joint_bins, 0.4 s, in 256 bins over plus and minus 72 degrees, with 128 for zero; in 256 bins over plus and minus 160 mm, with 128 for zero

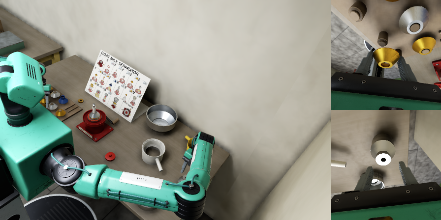R joints 109 66 -122 92 -77 89 -159, 528 -487 109, -27 -1 -96, 3 -100 1, 58. L joints 82 93 -98 125 106 -82 75, 323 407 76, -29 -30 -91, 72 -69 0, 56. Torso joints 570. Base. Camera -200 -720 1171, 63 38 -67, 62 -77 15

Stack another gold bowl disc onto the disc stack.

128 128 128 128 128 128 128 135 145 107 135 130 142 120 156 122 128 128 128 128
